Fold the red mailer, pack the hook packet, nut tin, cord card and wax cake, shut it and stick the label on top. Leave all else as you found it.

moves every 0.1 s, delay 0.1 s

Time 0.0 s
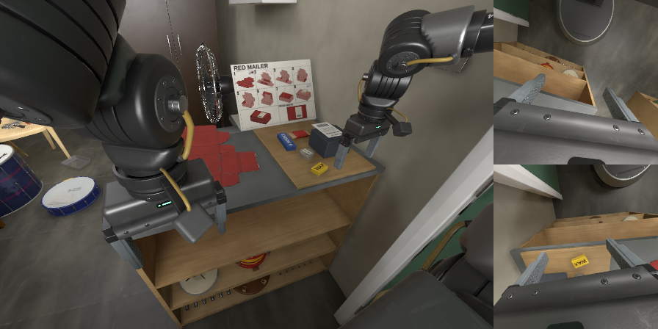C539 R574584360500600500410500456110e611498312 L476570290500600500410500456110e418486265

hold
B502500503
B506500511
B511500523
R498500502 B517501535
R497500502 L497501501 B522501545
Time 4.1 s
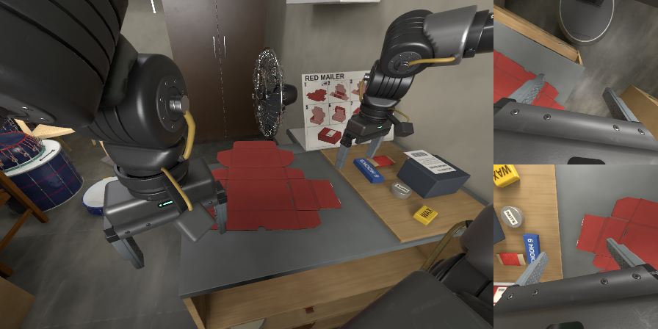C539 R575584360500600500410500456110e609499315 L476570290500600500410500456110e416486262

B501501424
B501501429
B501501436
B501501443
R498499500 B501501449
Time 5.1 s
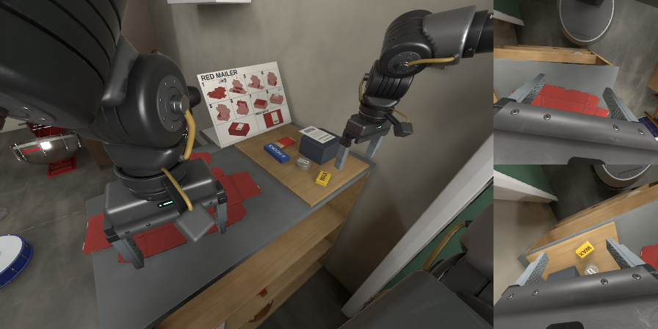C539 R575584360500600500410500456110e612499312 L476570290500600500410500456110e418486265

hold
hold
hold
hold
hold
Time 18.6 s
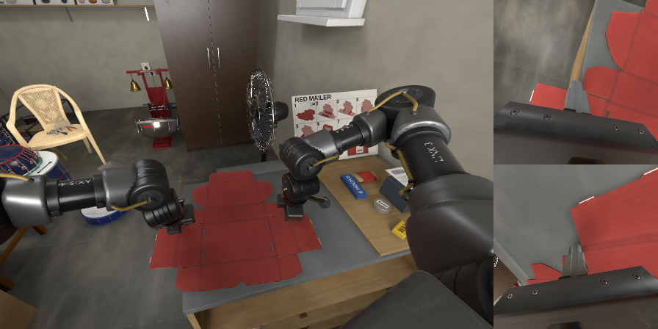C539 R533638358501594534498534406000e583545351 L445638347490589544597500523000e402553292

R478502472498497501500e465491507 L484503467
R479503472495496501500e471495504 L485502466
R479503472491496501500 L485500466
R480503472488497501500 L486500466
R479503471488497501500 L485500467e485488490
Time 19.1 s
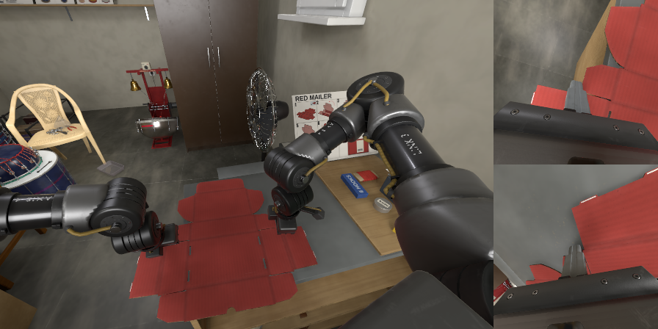C539 R524637344500596528503528404000e566539354 L437639329490590543597500522000e389550285

R479503472489497500500 L485500468e488483491
R479503472491497500500 L485499468e488487491
R482503475492497501500 L488500472e489494492
R484503479493498501500 L490500477
R488503485494498501500 L493500484
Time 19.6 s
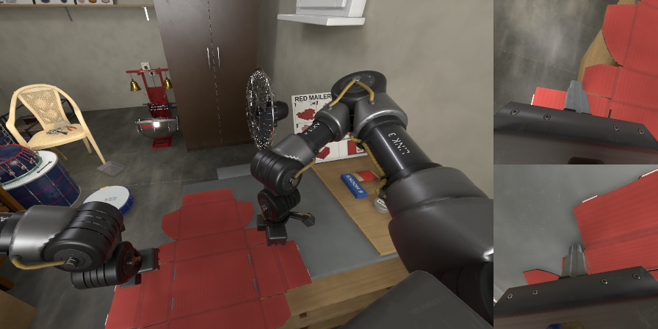C539 R517638333500599515507515401000e559540354 L430639315490590543597500522000e384546281

R490503488495499501500 L495500490
L497500495
R495502496
R499501502501500501500 L495497502
R502497507503500501500 L491492504
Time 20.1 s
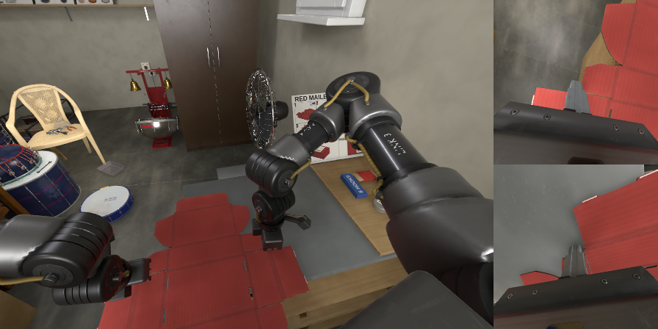C539 R514638330500600509508509401000e557540354 L428639310490590543597500522000e382546279

R504482507 L492478503
R503468504 L496467501
R501473500 L500473499
R501488499 L501487499
R500499500
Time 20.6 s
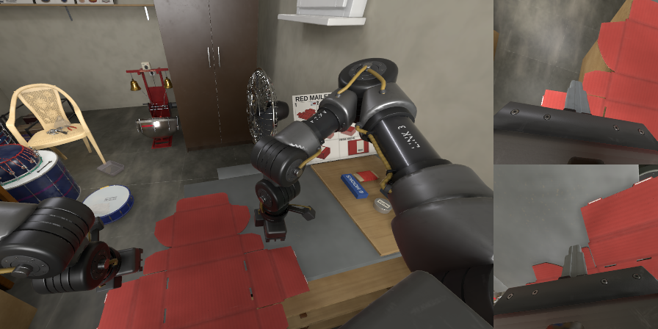C539 R515630332499599512508512401000e561533353 L426629311490590543597500522000e380537276

L499501502
hold
hold
hold
R500499499 L500500499
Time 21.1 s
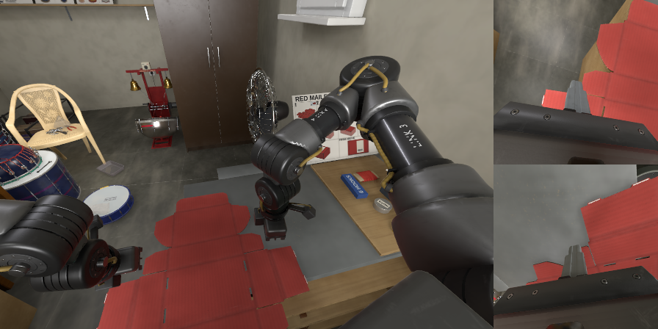C539 R516629332499599512508512401000e561533353 L426628311490590543597500522000e380537276

R500500499 L499500499
hold
hold
hold
B500500499
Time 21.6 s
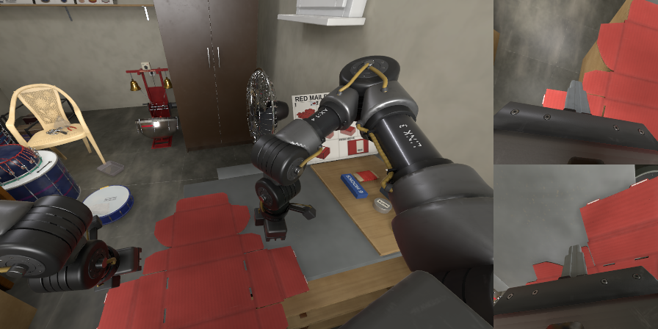C539 R516629331499599512508512401000e561532353 L426628310490590543597500522000e380537276

B500500492
B500500480
R501500500 L502500500 B500500464
L503499501 B500500451
B500500439
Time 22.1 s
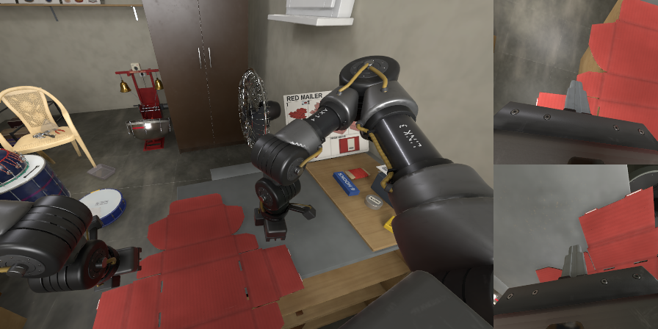C539 R516629331499599512508512401000e564532352 L426629311490590543597500522000e382537279

R502500500 B500500432
B500500426
L501500500 B500500426
B500500428
B500500432
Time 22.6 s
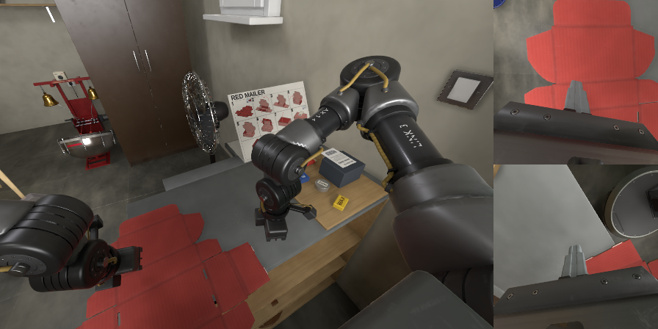C539 R516629331499599512508512401000e565532351 L426628311490590543597500522000e382537279

B500500441
L499500499 B500500452
B500500465
L498500499 B500500481
R498500500 L498500499 B497500496
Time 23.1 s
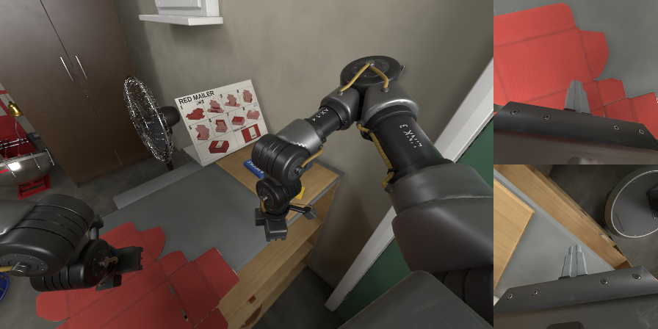C539 R516629331499599512508512401000e561532353 L426628311490590542597500522000e380537276

L498500499 B488500511
L499500498 B474499524
R500498497 L500498496 B460499535
L501497494 B449498543
R501497496 B442497549
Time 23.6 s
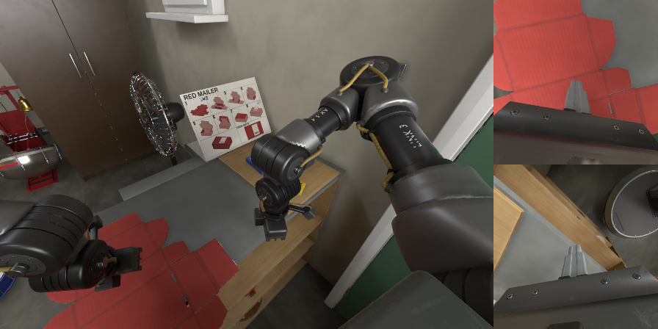C539 R516630331499599511508511401000e560532350 L426629310490590542597500522000e381537270

R500499499501499500500 L500499498 B439497553
B439497550
L500500500 B446498544
B455498537
B467499528
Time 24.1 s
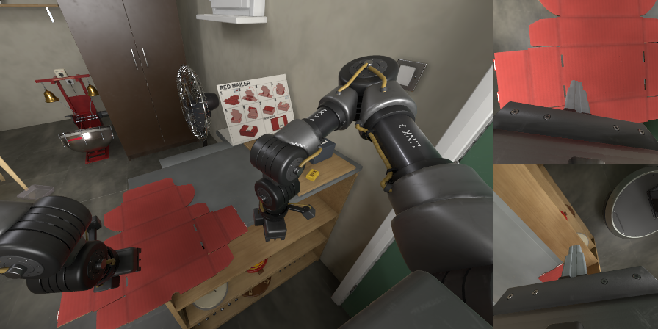C538 R515629332499599513509513401000e559532353 L426628311490590543597500522000e380537273

R500502502 L500501503 B481499515
R500502503 L500502504
R501502503
hold
hold
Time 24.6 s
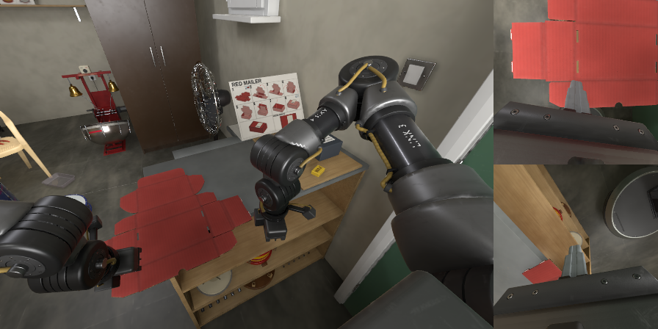C539 R516629331499599512509512401000e560532352 L426629310490590543597500522000e380537275

hold
hold
hold
hold
R478502504501508503515 L485503513499500488500e462507466
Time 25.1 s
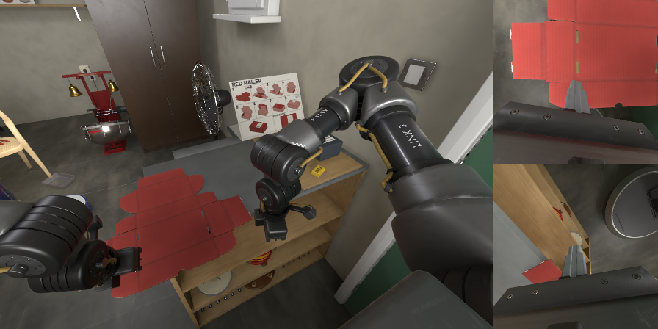C539 R516629331499599512509512401000e560532353 L426628310490590543597500522000e380537276

R456503507502516506531 L470504526499500475500e431528433
R439503509502522507500 L455504536499500466500
R434503510502523508533 L450504538499501464500
R437504511501523509500 L451502540499501464500
R441505512501523510519 L455499541499501464500
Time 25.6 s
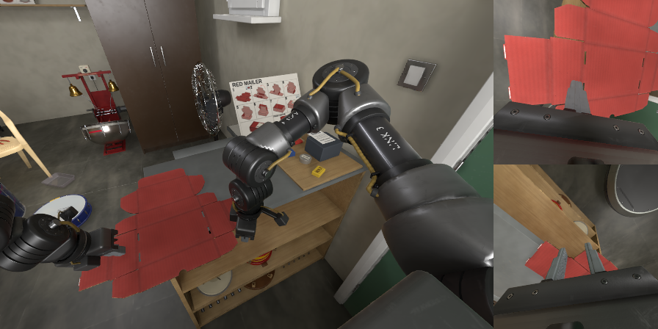C538 R497631335494599516483515403042e547535353 L413631323524589540591465523000e358550252

R445504511501521509500 L459499538499501466500e500527501
R447504510501519508500 L460502533498501469500e512523517
R448503509501519508516 L465510528498501474500
R445503510500520509500e466509490 L479528523499501481500
R442504511500521511517e462512487 L494540517500500489500
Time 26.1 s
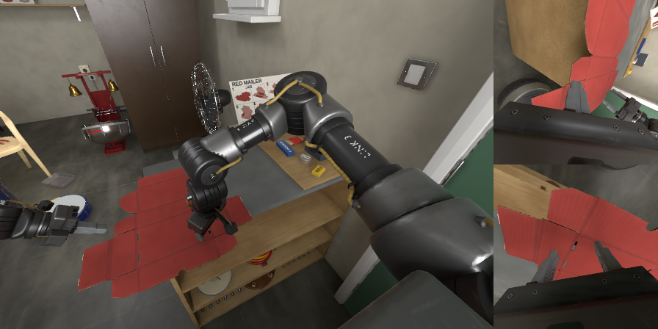C539 R466633341487597521445510417077e523540349 L391633341570562535557422525000e362566257

R439504511499522511500e461515485 L501532508500500495500
R444505510499520510500e465515485
R465507505500512507500 L500501500
R487510502 L504500501
R501512501 L516502507
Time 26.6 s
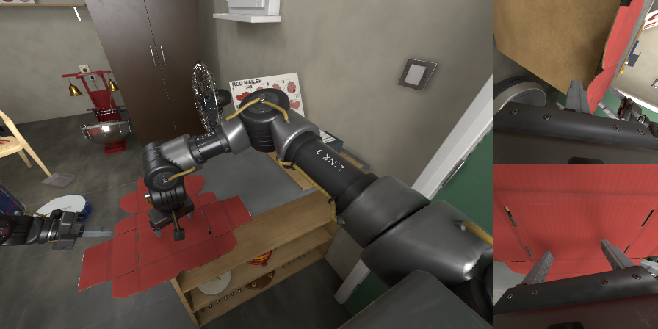C539 R442636345480595525423500437092e510547344 L390643344574557535552418524000e367573262

R502511502500500500500 L525499512
L522491511
L512481507499500501500
L505477503
L507477503499500502500
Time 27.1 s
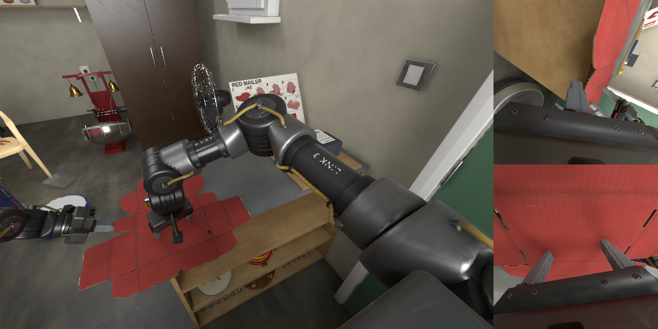C538 R441638345479594525423500437091e509548344 L398640348574558535552418525000e366572264

L511477505
L517478508499500502500
L522483510499500502500
L526490512499500502500
L526499512499500501500
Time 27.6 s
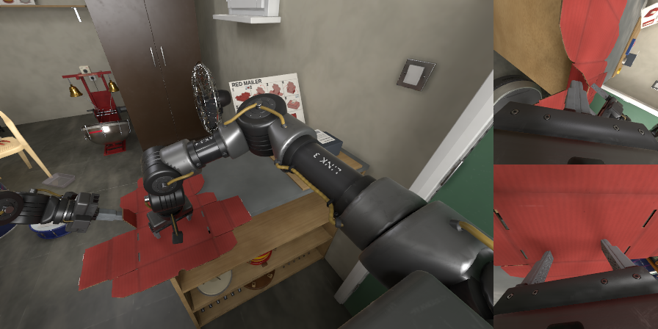C538 R441638345479594525423500437091e509548344 L404629350572561534555421526000e365565264

L526506512499500501500
L521513509499500501500
L517516507499500502500
L511517505
L508516504499500501500
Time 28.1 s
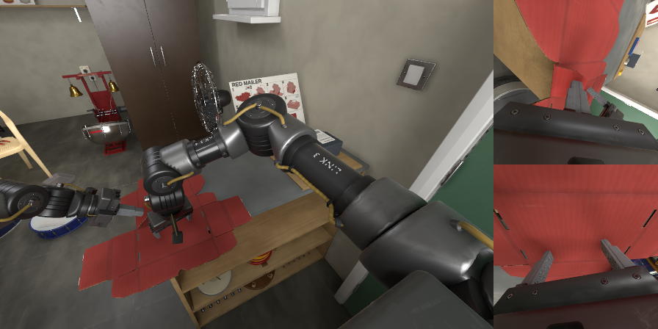C538 R441638345479594525423500437091e509548344 L416633355570564533557423527000e370567269

L504511502
hold
hold
hold
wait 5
L495491499
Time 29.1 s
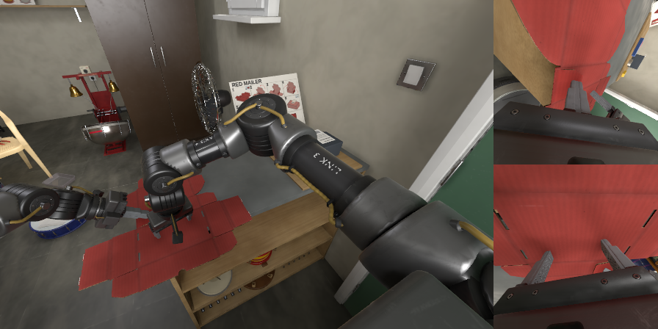C538 R441638345479594525423500437091e509548344 L417635355569564533558423527000e371569270

L486479496500500499500
L469476490501500497500
L458487485502500495500
L464510493507498490500
L478530504513496485500
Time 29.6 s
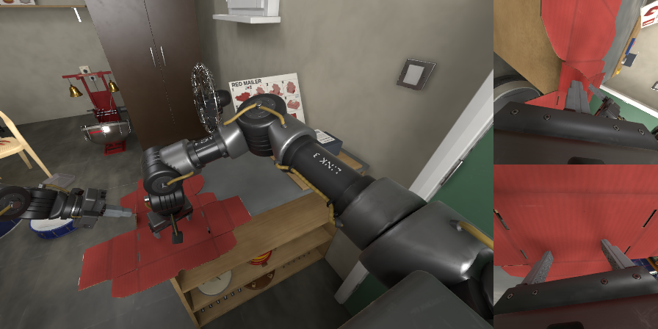C538 R441638345479594526423500437091e509548344 L404629351573558536552418524000e365567263

L488543511516495482500
L493540513516494482500
L512527516511496488500
L531509519506498495500
L529492516508501502500
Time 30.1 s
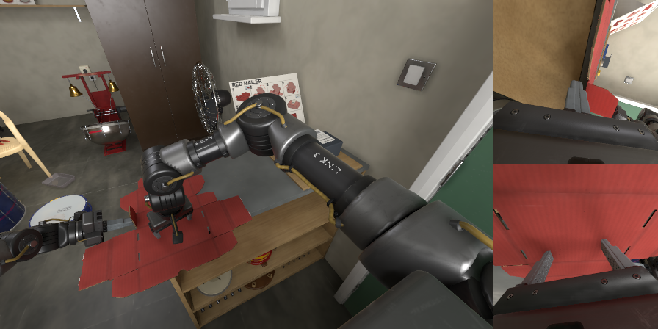C538 R442638345479595525423500437091e509548344 L407643357581531550531405509000e372589263

L513486508513503507500
L502483502519505511500
L501483500523507513500
L502482497526508515500
L503482495528510516500
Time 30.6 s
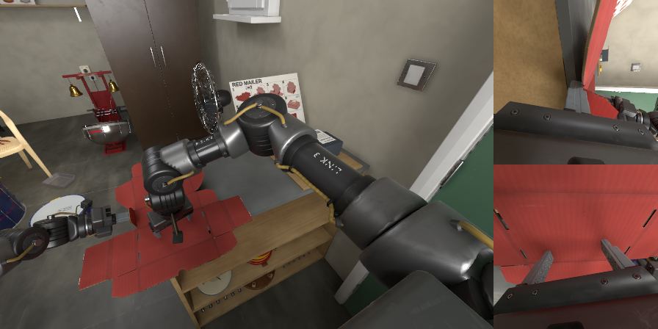C538 R442637345479595525422500437091e509548344 L410637358580530553545413481000e369587260

L505482493528512516500
L506482492526514514500
L506483491525514513500
L506484491525514512500
L507486490525513512500
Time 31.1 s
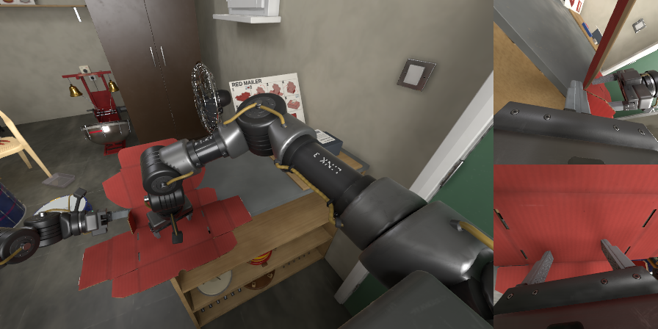C538 R441637345480595525423500437091e509547343 L412629354583527549555445437000e365581258

L508488488525513511500
L508491487524512510500
L508493488522511509500
L507496490517508508500
L505497492513505506500
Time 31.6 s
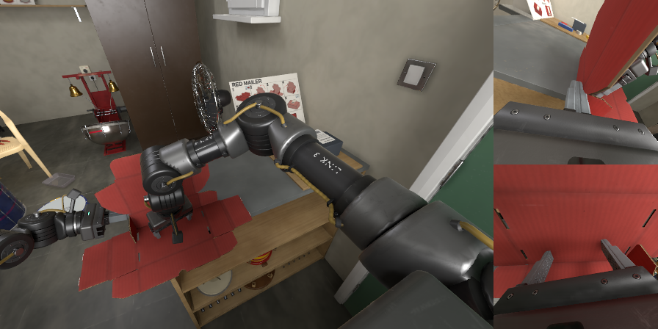C538 R442637345480595525423500436091e509547344 L416625348587524542546487412000e362577256

L504498496507503503500
hold
L502499500
hold
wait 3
L495503510480491490500
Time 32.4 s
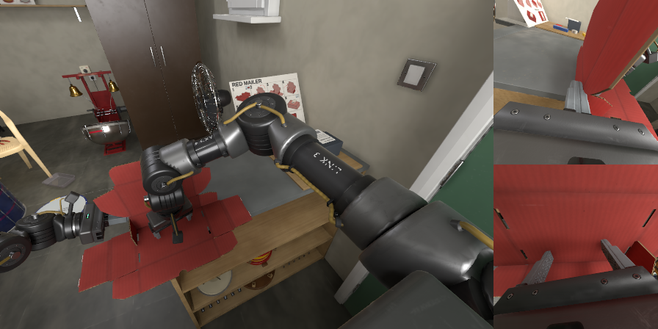C538 R442637345480595525423500436091e509547344 L416624347587525542544498410000e361575255

L488508519461482481500
L486516522452477476500
L487520520455477477500
L490522515460479479500
L489523510466483481500
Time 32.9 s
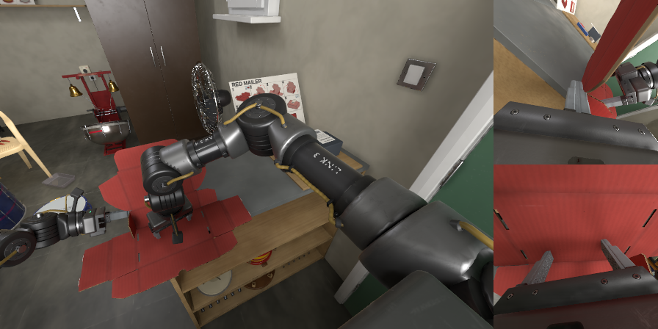C538 R441638345479595525423500436091e509548344 L412628354582526550555443439000e363581256

L475520498476488486500
L461512486485493491500
L462488472491492493500
L476466462494490491500e464485443
L490457452495488490500
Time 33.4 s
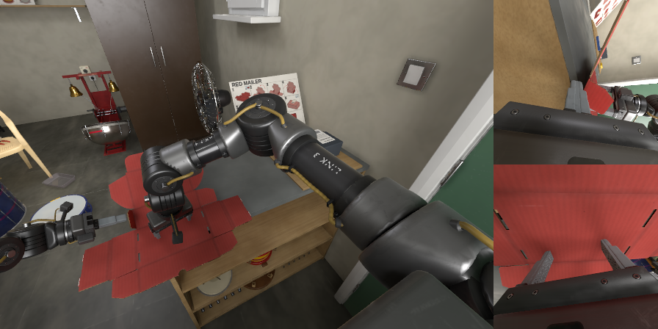C538 R441638345479595525423500436091e509548344 L400633351578528556548415476000e361584250

L500463445495488489512
L510478441496489489500
L518491438496489488526
L523499438497490487500
L525503438497490486514
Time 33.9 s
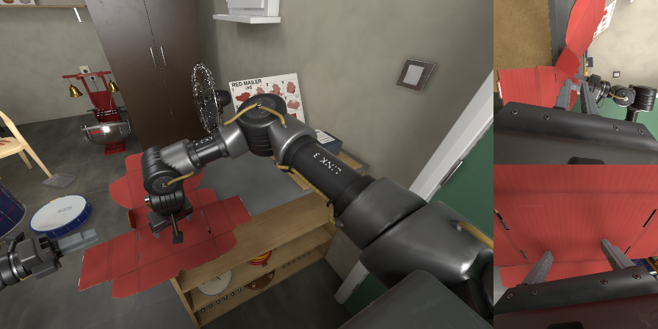C538 R441638345479594525423500436091e509548344 L402618321568519570534406493026e347581208

L524512441498491486500
L523525448499492485509e506511462
L517544464499492485500
L511559480499492485500
L506570491499494487500
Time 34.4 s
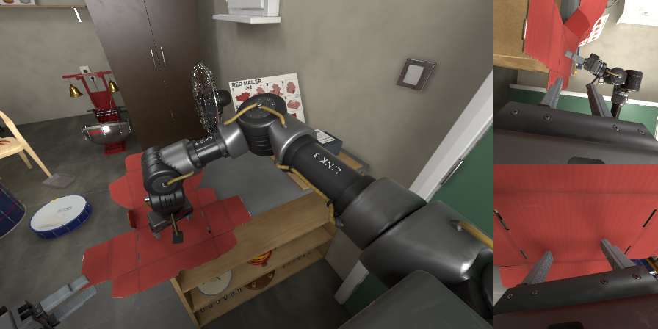C538 R441637345479594525423500436091e509548344 L412629296560506580511401499048e351590192

L505567496500496491500
L503545499500498495500
hold
hold
hold
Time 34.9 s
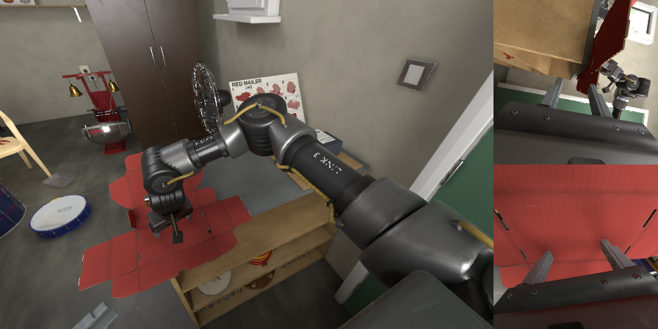C538 R441637345479595525423500436091e509548344 L413650294556499583500400500048e357603195

L500501501
hold
L499502503
hold
hold
hold
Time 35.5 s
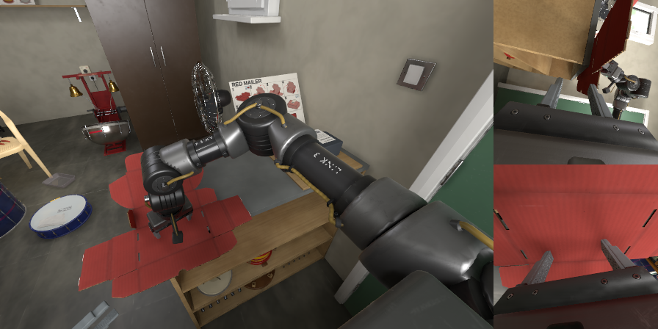C538 R441637345479594525423500436091e509548344 L413651294556500583500400500048e357604195

L514501510
L527499518
L526489517
L513479509e495492506
L506474505
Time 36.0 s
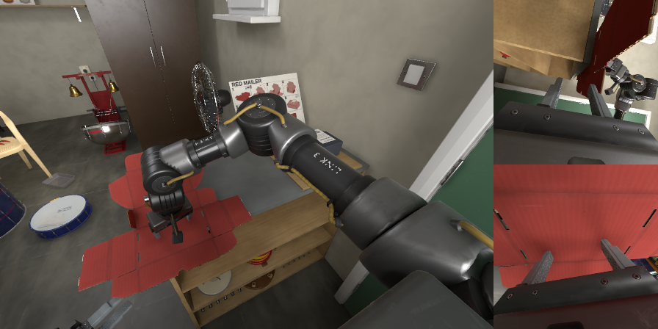C538 R441637345479594525423500436091e509548344 L421647299556500583500400500048e358605199

L507475505
L512478507500501500500
L516480509
L519486510
L521491511
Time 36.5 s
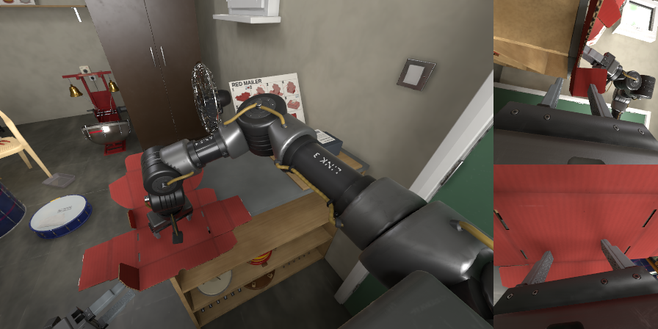C538 R441637345479594525423500436091e509548344 L428636302556500583500400500048e356603201

L521498511500500500497
L521503511500500500480
L518505510
L515505509500500500460
L509506506499500500469
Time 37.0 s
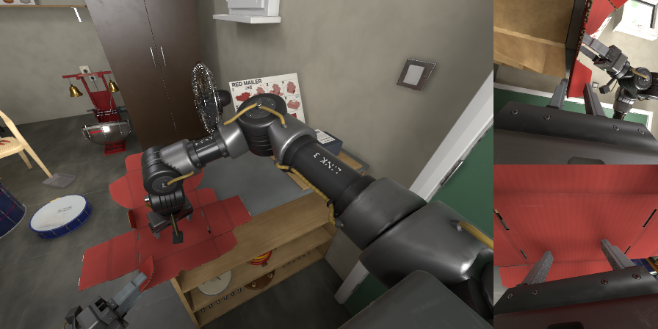C538 R441637345479594525423500436091e509548344 L436636306556500583500400500024e359608206

L504506504
L502501503493500496500
L501497503485500493500
L500491505473500488500e484475509
L499487507464501483500
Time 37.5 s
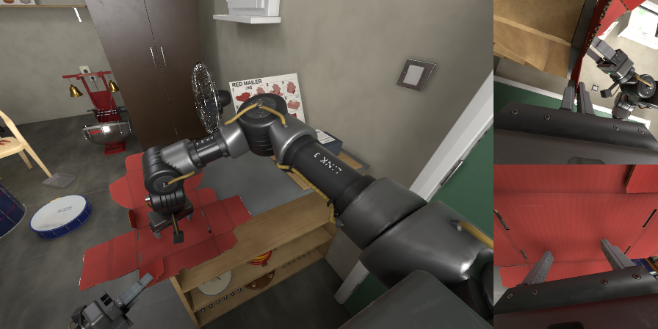C538 R442637346479594525423500436091e509548344 L438636307557510582490402518007e358606209

L497485510457501480500
L496485513455501479500
L495487515455501479500
L495489516456501480500e491459540
L494492517458501481500e497466541
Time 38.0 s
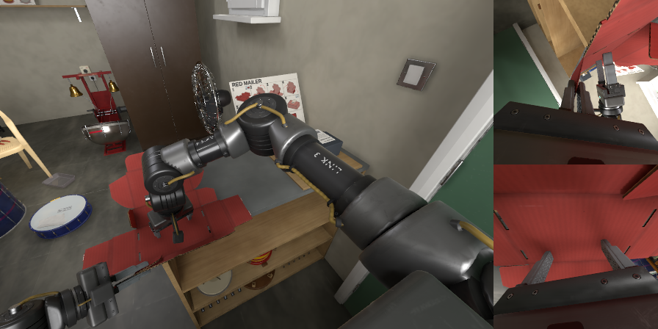C538 R442637346479594526423500436091e509548344 L436629312567542562463447576007e350586222

L494495517461501482500e502475539
L495498516464500483500e506484536
L495500516466500484500
L496501514469500485500
L497502513473500486500
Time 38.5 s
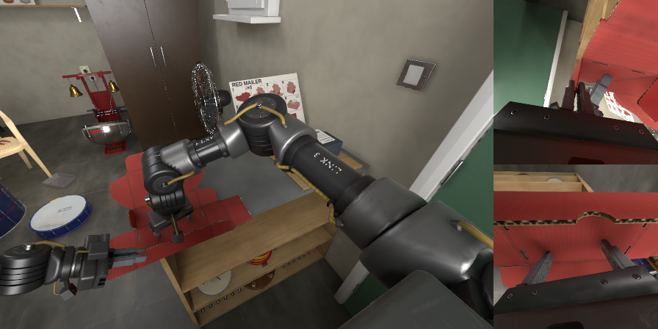C538 R441637346479594526423500437091e509548344 L432628318580550533457510589007e353578238

L497503511477500488500
L498503510481500490500
L499503508488500494500
L500503507493500497500
hold
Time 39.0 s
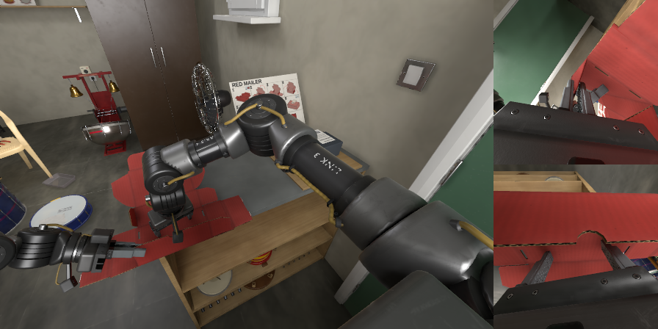C538 R441637347479594526422500438092e509548344 L431628320586547521460537584009e356578245

R501509498
hold
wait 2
L503502502516501508500
L506500497534502516500
L509500490545502521500e485502462
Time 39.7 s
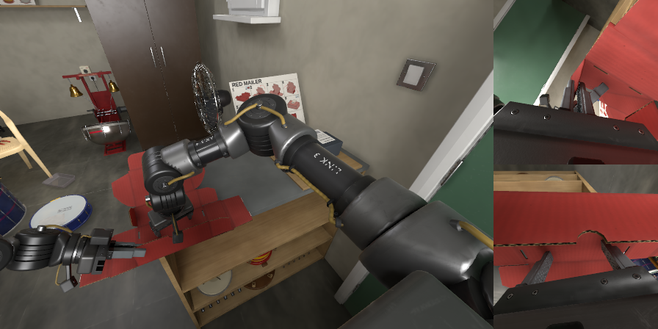C538 R442637346479594526422500438092e509548344 L432628319581550530458514590007e354578240

L510501486546502521500
L510504487542501519500
L508505490535501516519
L506504494521501510500
L504503499509501505500
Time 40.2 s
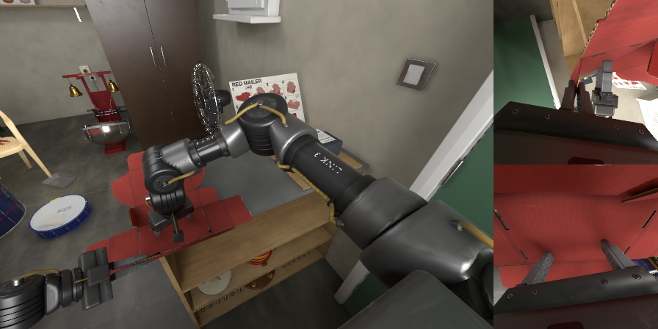C538 R442637346479594526422500437092e510548344 L435629313568543560463449578009e350583225

hold
L497501500
L486500495
L474500490500500500504
L467500487
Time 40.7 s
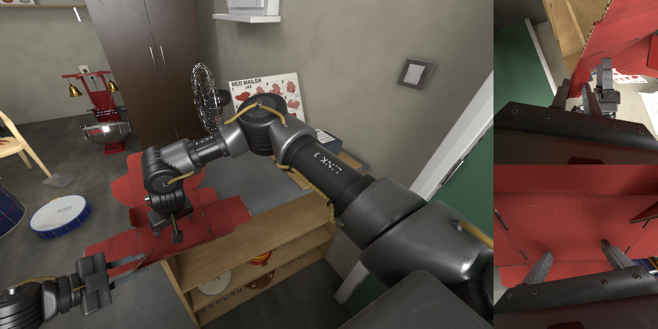C539 R441637346479594526422500437092e509547344 L432629312567542561465445576030e350584222

L466500486501502501493
L462501484508507510500e493482474
L457503480517513521485e493478471
L453505478522517527500e494477471
L453508480522519528494
